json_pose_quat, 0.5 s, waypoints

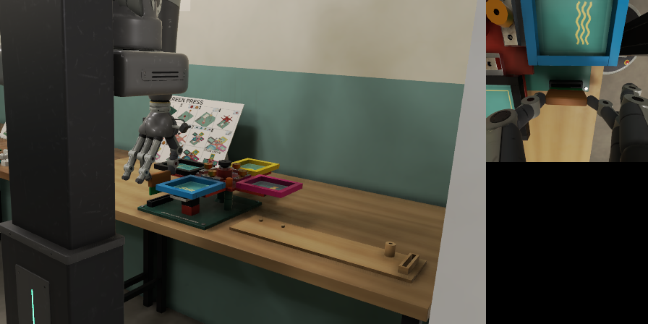R 378 229 911, -1 -1 -100, -100 -2 1, 74, tips 0 -51 176, 30 106 172, 0 47 178, -30 102 174. Base. Camera -595 -775 1267, 79 57 -22, 59 -80 5
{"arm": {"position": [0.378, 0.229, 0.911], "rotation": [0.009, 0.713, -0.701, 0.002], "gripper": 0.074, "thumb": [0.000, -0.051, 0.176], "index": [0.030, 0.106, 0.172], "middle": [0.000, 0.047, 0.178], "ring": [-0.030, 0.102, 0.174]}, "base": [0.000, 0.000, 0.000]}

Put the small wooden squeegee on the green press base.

{"arm": {"position": [0.378, 0.228, 0.903], "rotation": [0.005, 0.719, -0.695, 0.005], "gripper": 0.060, "thumb": [0.000, -0.039, 0.175], "index": [0.030, 0.109, 0.170], "middle": [0.000, 0.028, 0.175], "ring": [-0.030, 0.101, 0.174]}}
